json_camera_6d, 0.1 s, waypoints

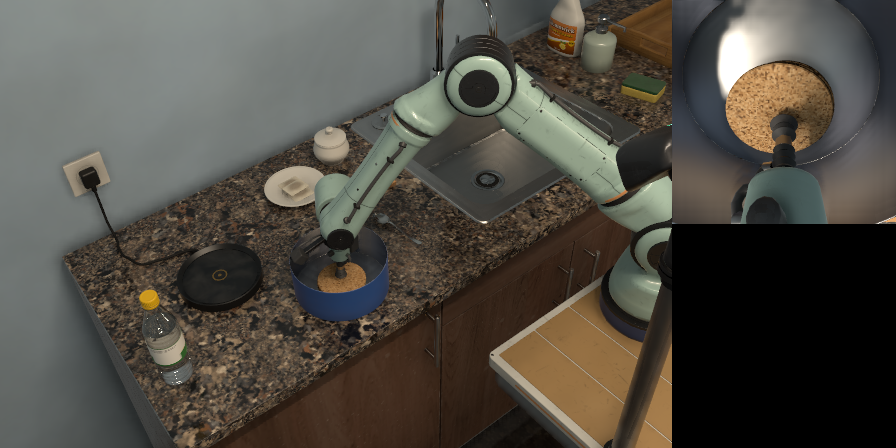R 10 103 1491, 5 74 67, -73 -43 53, 40. Camera 1108, -9 -74 -67
{"arm": {"position": [0.010, 0.103, 1.491], "rotation": [-0.679, 0.517, -0.521, -0.732, -0.431, 0.527], "gripper": 0.040}}

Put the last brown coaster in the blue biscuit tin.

{"arm": {"position": [0.007, 0.070, 1.462], "rotation": [-0.680, 0.473, -0.561, -0.732, -0.481, 0.482], "gripper": 0.040}}
